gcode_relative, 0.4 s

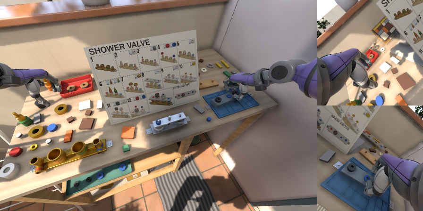R 589 -329 44, 0 0 -100, 90 43 0, 16, tips 17 25 107, 17 68 107, 6 44 74, -10 41 66. L 490 379 143, 0 0 -100, -100 -1 0, 52, tips 15 -13 124, 23 -80 125, 6 -80 126, -10 -40 66. Base. Head 0 52. Camera 173 0 488, 62 0 -78, 0 -100 0

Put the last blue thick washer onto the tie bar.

T1 G91 G1 X-0.8 Y1.0 Z-13.1 A0.0 B0.0 C0.0 S16.1
T2 G91 G1 X0.0 Y0.0 Z0.0 A0.0 B0.0 C0.0 S52.4
